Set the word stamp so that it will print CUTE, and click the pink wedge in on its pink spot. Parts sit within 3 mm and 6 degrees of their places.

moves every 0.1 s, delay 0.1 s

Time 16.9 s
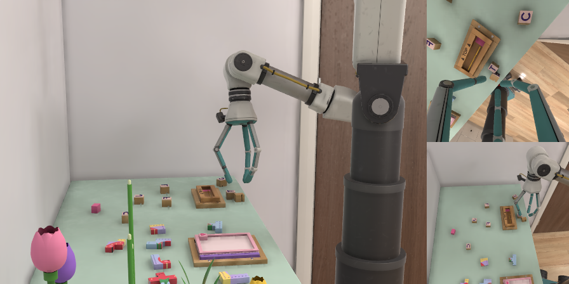C511 R522600632505597475598500521029t500462700i511506700m489506700e604553627

R500498499500500501500
hold
hold
hold
hold
R501506497500500499500
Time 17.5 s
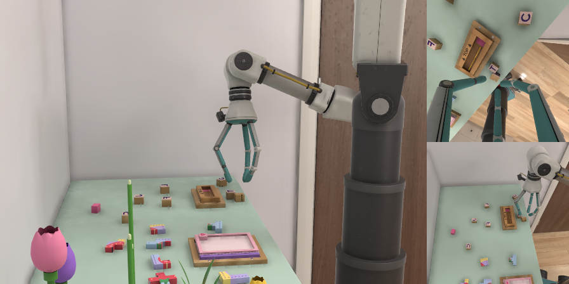C511 R522600632504597474598501521029t500462700i511506700m489506700e604553627

R501515496501500498500
R500523496
R500525498
R500521498500500500500
R501515499
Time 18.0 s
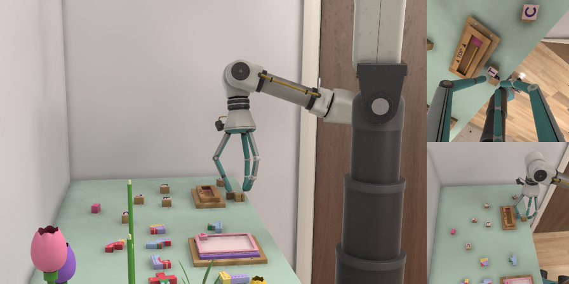C511 R522608631506597475598499521029t500462700i511506700m489506700e604554626

R501508499
hold
hold
hold
hold
Rt500514500i495497500m505497500
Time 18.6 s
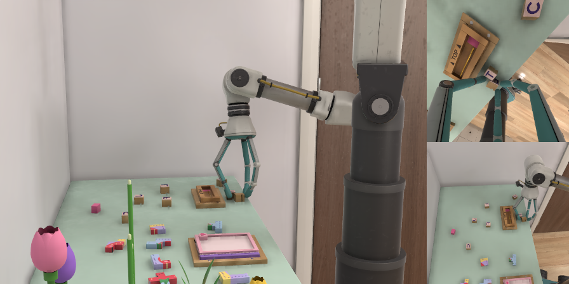C511 R522610631506597475598499521029t500462700i511506700m489506700e605554626

hold
hold
Rt500508499i496497499m504497499
Rt500511498i494495498m506495498
Rt500514497i492492497m508493497
Rt500515496i492490496m508491496
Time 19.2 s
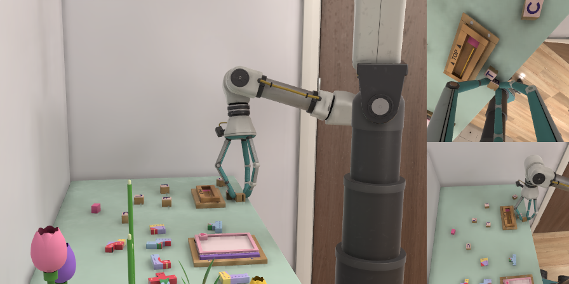C511 R522610631506597475598499521015t500474700i506506700m494506700e605554626

Rt500517495i492488495m508488495
Rt500518494i492486494m508486494
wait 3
R501493498
R501487496501499500500
R500484493504496501500
